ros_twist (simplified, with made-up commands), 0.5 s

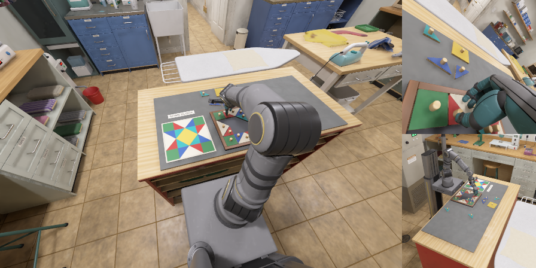R 479 -127 56, 0 -2 -100, 79 -62 1, 21, tips 13 23 105, 18 56 106, 3 56 105. Base. Head -14 54. Camera 10 141 575, 56 -14 -81, -25 -97 0

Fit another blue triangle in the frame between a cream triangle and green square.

twist: {linear: {x: 0.111, y: -0.027, z: 0.011}, angular: {x: -0.01, y: -0.03, z: -0.48}}
gripper: {position: 0.021}
thumb: {thumb_x: 0.000, thumb_y: 0.000, thumb_z: 0.000}
index: {index_x: 0.000, index_y: 0.000, index_z: 0.000}
middle: {middle_x: 0.000, middle_y: 0.000, middle_z: 0.000}
cmd_vel: {linear: {x: 0.000, y: 0.000}, angular: {z: 0.000}}
head: {pan: 0.00, tilt: 0.00}
